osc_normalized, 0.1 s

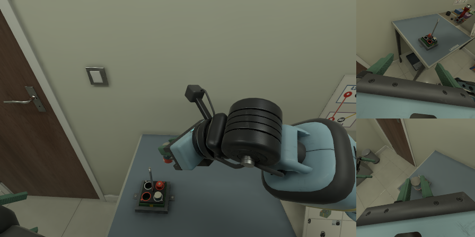R 388 133 353, 31 70 -64, 92 -40 1, 24. L 201 448 199, 76 -37 -53, -45 -89 -3, 110. Base. Camera 133 28 629, 77 25 -58, 31 -95 0

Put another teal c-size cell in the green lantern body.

[0.000, 0.000, 0.000, 0.000, 0.000, 0.000, 0.72, 0.000, 0.000, 0.000, 0.000, 0.000, 0.000, -1.00, -0.033, 0.071, 0.001]
